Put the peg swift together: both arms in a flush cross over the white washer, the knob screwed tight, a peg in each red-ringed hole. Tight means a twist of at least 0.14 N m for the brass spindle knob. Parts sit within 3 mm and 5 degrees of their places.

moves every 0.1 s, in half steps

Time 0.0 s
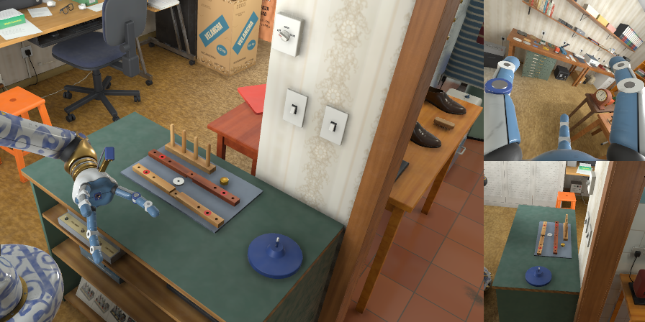C538 R457667404553508416415506447142t500418647i571541647m429541647e372619411

hold
R500498500t500506500i495497500m505497500
R500496500t500512500i490494500m510494500
Rt500511500i490494500m510494500
Rt500509499i491495499m509495499
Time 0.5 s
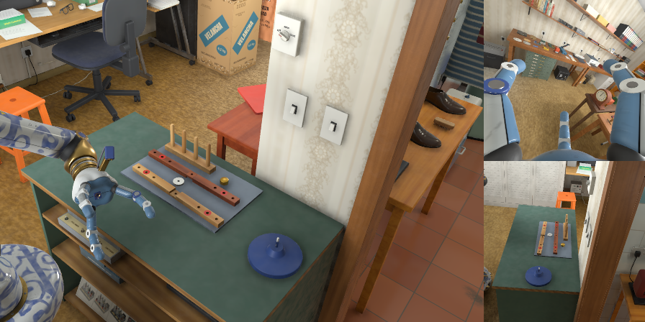C538 R457666404553508416415506447130t500427647i563537647m437537647e372619411

Rt500506500i491495500m509495500
Rt500505500i490495500m510495500
Rt500506500i490494500m510494500
Rt500507500i490494500m510494500 B501500501
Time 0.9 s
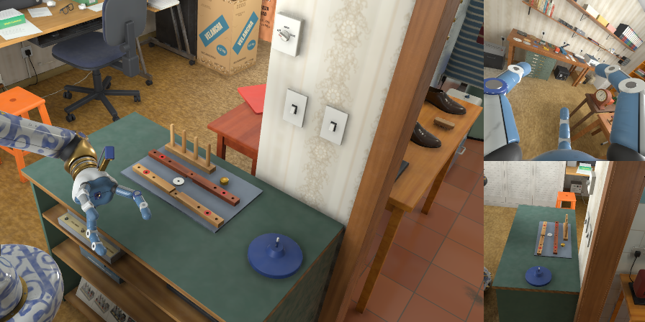C538 R457666404553508416415506447108t500435647i552530647m448530647e372619411

Rt500508500i490494500m510494500 B506498503
Rt500508500i490494500m510494500 B514494507
Rt500508500i490494500m510494500 B522491512
Rt500508500i490494500m510494500 B530488516
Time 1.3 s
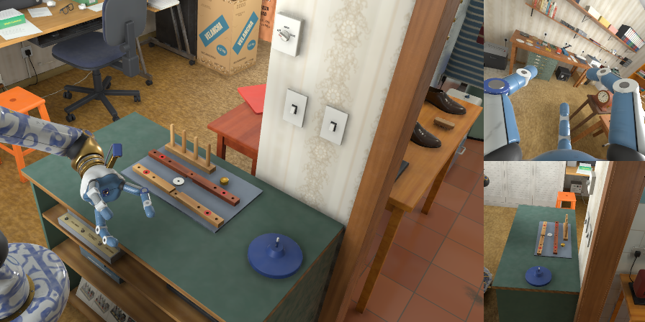C538 R463666408555508417417506445080t500446647i539523647m461523647e377619413

Rt500509500i489494500m511494500 B537486519
Rt500510500i491495500m509495500 B542484522
Rt500512500i495497500m505497500 B546483524
Rt500512500i497498500m503498500 B548482525
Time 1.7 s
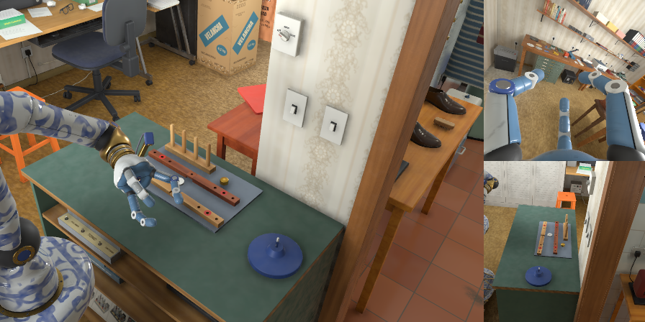C538 R479666421560508420420506440056t500458647i529517647m471517647e393619421

Rt500502499i498499499m502499499 B548483525
Rt500506498i489494496m511494496 B546483524
Rt500504500i499500500m501500500 B543484523
Rt500504501 B537486520
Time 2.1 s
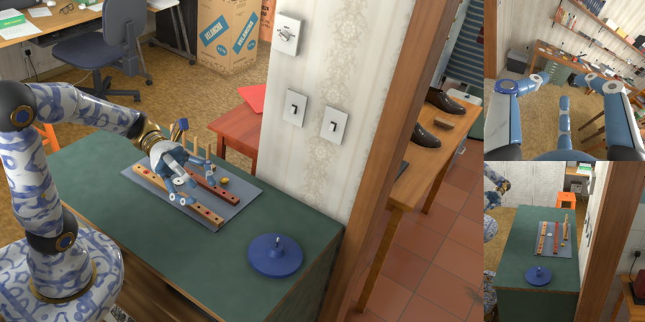C538 R497666437565508425424506435041t500466646i522513645m478513645e411619430

Rt500503501 B530488516
B522491511
B514495507
Ri501500500m499500500
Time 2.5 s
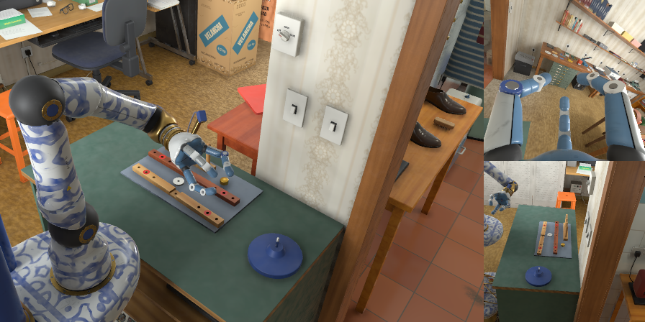C538 R505666445568508427427506432046t500468647i526516647m474516647e420619436

hold
hold
hold
hold
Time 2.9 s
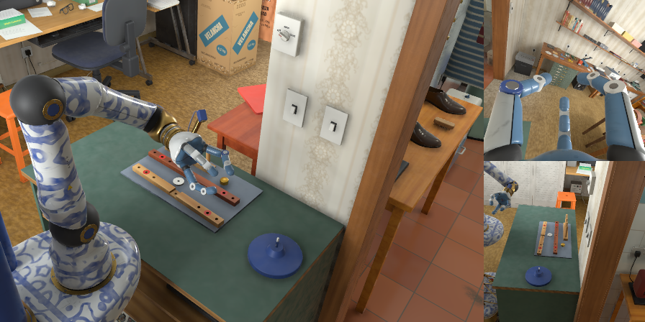C538 R505666446568508427427506432047t500468647i527516647m473516647e420619436

hold
hold
hold
R500498500
R500486500e500486500
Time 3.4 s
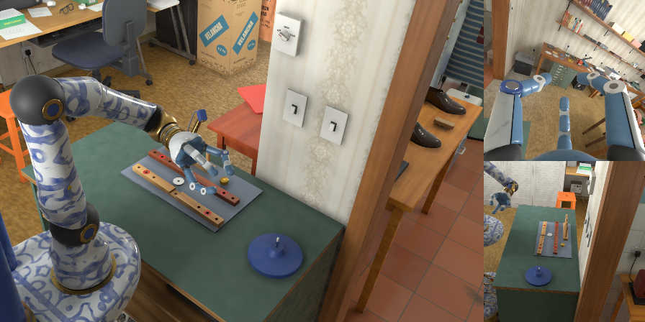C538 R505666446568508427427506432047t500468647i527516647m473516647e420619436

R500470500e500470500
R500460500e501458501
R500462500e501460501
R500474500e501470501
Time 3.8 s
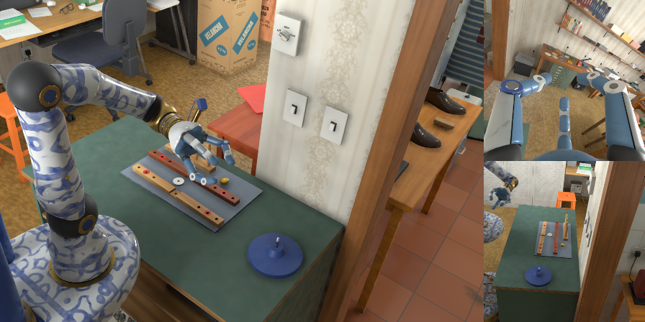C538 R505658446568508427427506432047t500468647i527516647m473516647e420612436

R500488500
hold
hold
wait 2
R501500501
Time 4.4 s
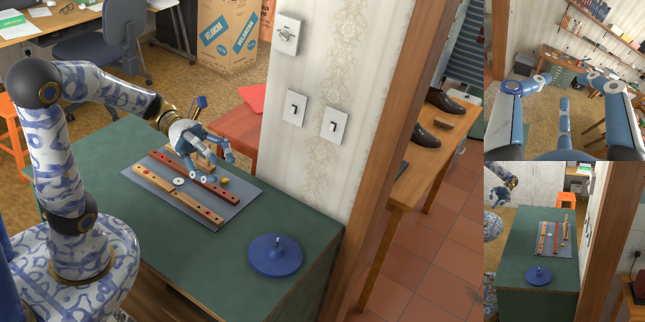C538 R505657446568508427427506432047t500468647i527516647m473516647e420611436

R503506506506500500500
R507520519516500496500
R512538536528502495500
R517558556543504493500
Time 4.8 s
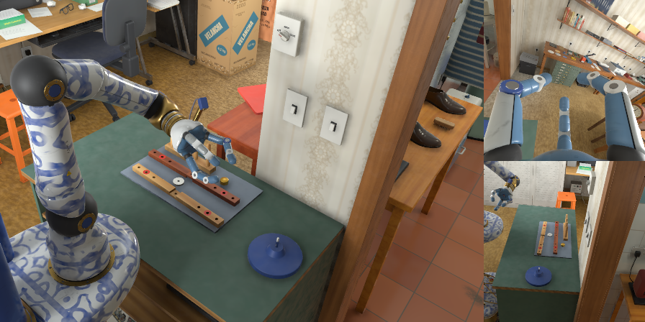C538 R506660448568512428427512433047t500468647i527516647m473516647e422610439

R515576574555508491500
R511594592567514489500
R503610610575522486500
R496626629584532486500
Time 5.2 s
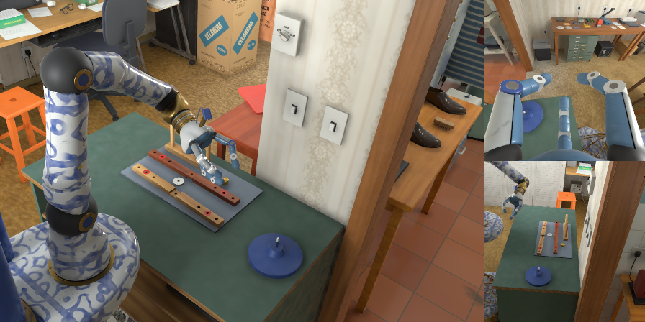C538 R508682468563540434424547455047t500469647i527516647m473516647e431612453

R484636645589544487500
R468642658592556489500e543536597
R454648669591566491500
R441650675588576494500
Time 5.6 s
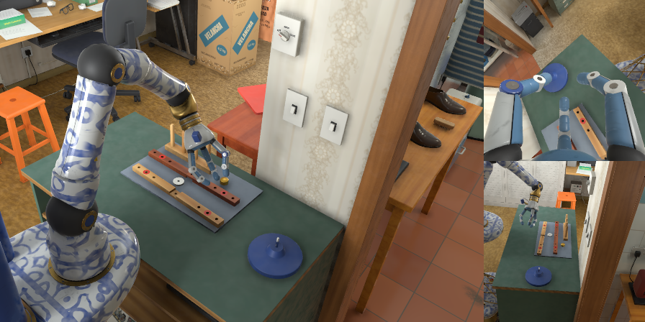C538 R502712501546573449425563522047t500469647i527516647m473516647e441620474

R431646677584584498500
R425636671576588502500
R424624661565590504500
R424614650558590508500
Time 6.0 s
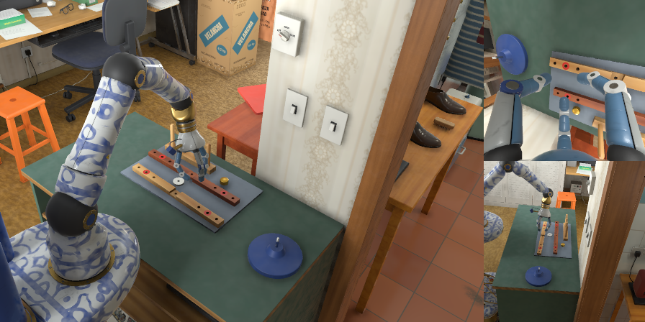C538 R486742537522594472463534586047t500469647i527516647m473516647e447634494

R430598633549584511500
R438582612539574512500
R448568591531564512500
R460554571524552510500
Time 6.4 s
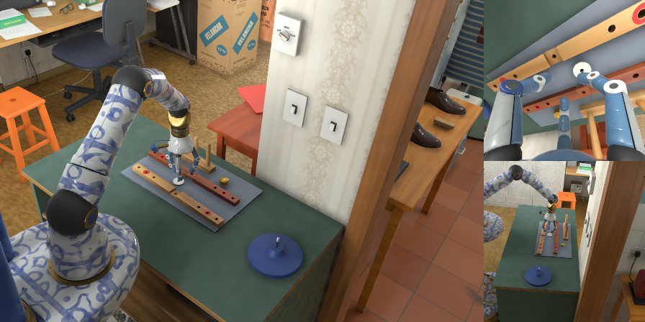C538 R472761561505600492514507599047t500469647i527516647m473516647e448648506

R472536549518538508500
R484520526511520506500
R494506511506508503500
hold
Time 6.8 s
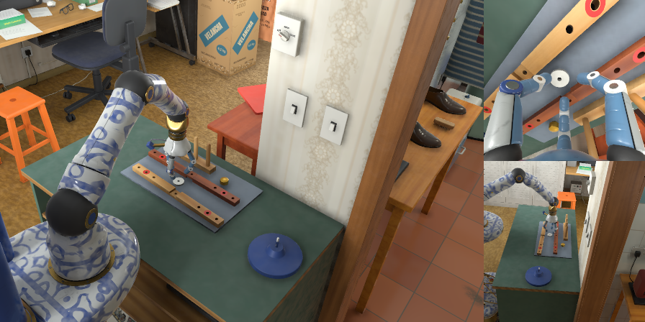C538 R468766569500600499532501595047t500469647i527516647m473516647e448652509

hold
hold
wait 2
R501502499t500502499i497499499m503498499
R502506496500502500500t500506499i493496498m507496498
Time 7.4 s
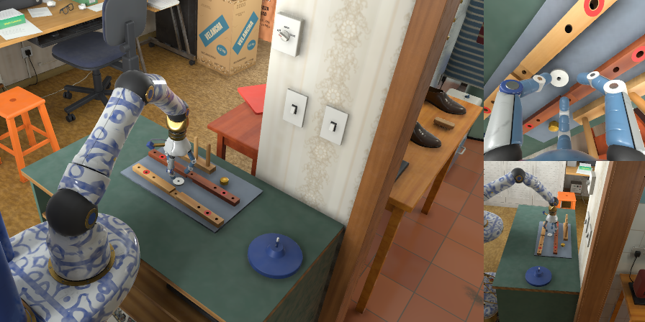C538 R468766569500600500532500595047t500469647i527516647m473516647e448652509

R503508494t500501500i498499500m502499500
R504508493500504500500t500504499i495497499m505497499
R504508493t500498501i503502501m497502501
R503508494500504500500
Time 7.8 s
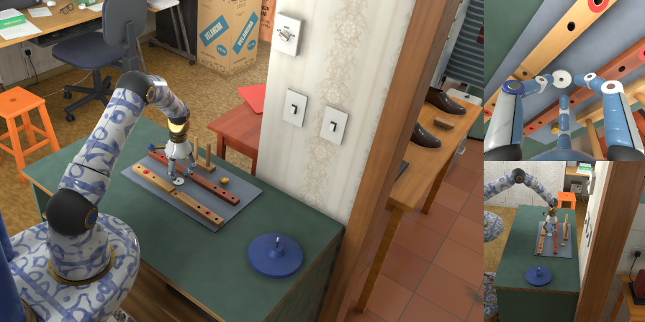C538 R469768568500600500534500594037t500473646i522513646m478513646e449652509

R503508497
R503510497500502500500
R503510497501502499500
R502510496501504499500
